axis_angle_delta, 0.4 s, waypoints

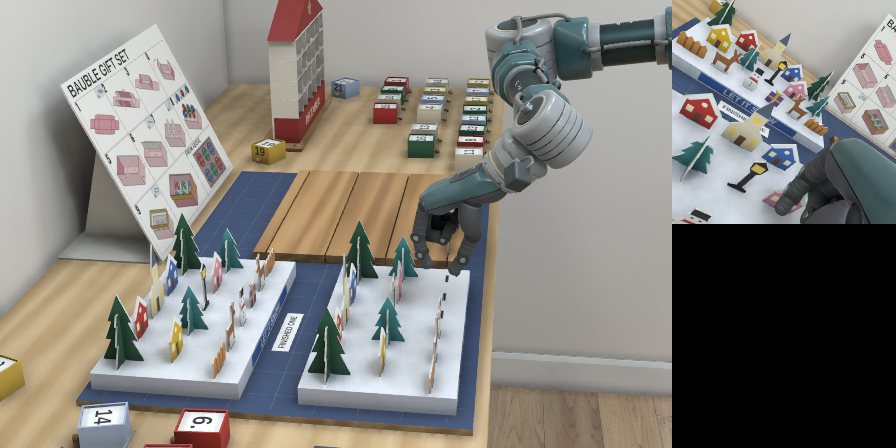R 501 69 103, 11 -3 -99, 97 -23 11, 9, tips 15 29 125, 16 65 125, 7 43 73, -10 41 64, -22 40 58. Base. Camera 498 1237 654, 11 -91 -39, -99 -11 -2

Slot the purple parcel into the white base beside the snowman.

position: -0.8 -15.0 -0.9; rotation: 0.99 0.03 0.10 0.5; gripper: 0.9; thumb: 0.0 -0.1 0.0; index: 0.0 0.0 0.1; middle: 0.0 0.0 0.0; ring: 0.0 -0.1 0.2; little: 0.0 -0.1 0.2
